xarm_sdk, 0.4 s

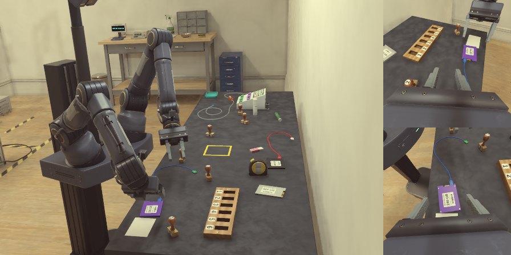R 497 -287 77, -28 62 -73, 91 41 -1, 94. L 466 -55 117, 52 -60 -61, -78 -62 -5, 40. Base. Camera 1287 -1220 733, -51 79 -33, 85 52 -6
right.set_servo_cartesian([497.3, -286.8, 77.1, -179.4, -42.9, 113.9])
right.set_gripper_position(726)
left.set_servo_cartesian([465.7, -54.5, 116.9, -174.9, -52.0, -55.6])
left.set_gripper_position(312)
base.move(0.0, 0.0, 0.0)

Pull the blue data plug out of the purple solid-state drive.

right.set_servo_cartesian([504.8, -298.2, 66.1, -179.7, -40.2, 118.0])
left.set_servo_cartesian([454.9, -135.1, 83.6, -178.7, -47.9, -59.6])
base.move(0.0, 0.2, 0.0)
